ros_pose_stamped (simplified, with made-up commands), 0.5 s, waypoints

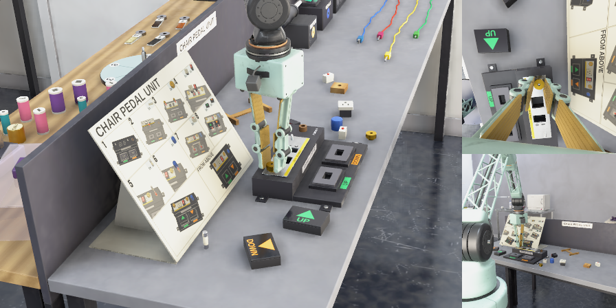R 739 320 79, 0 0 -100, 97 -25 0, 24. Camera 274 1689 864, 33 -82 -47, -94 -35 -6
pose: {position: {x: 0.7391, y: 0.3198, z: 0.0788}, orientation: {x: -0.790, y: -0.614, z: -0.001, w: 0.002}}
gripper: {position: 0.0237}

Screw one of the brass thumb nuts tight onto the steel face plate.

pose: {position: {x: 0.7391, y: 0.3196, z: 0.0788}, orientation: {x: -0.803, y: -0.597, z: 0.000, w: 0.002}}
gripper: {position: 0.0378}
